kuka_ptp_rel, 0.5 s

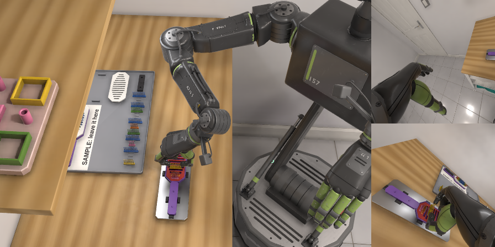R joints 81 38 -88 107 49 -105 113, 508 -205 59, 0 0 -100, 66 -75 0, 14, tips 17 26 106, 17 67 108, 6 43 69, -10 41 62, -21 40 56. L joints 117 49 -76 106 85 -98 56, 463 201 351, 0 0 -100, -100 0 0, 96, tips 15 12 123, 21 -106 124, 4 -106 125, -13 -107 122, -28 -104 102. Torso joints 344. Base. Camera 938 278 1087, -43 -44 -79, -70 71 -1

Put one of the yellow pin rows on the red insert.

R: PTP_REL {A1 -2.50, A2 -0.54, A3 -1.00, A4 -1.21, A5 -2.26, A6 1.58, A7 1.17}
R: GRIP(12.6)
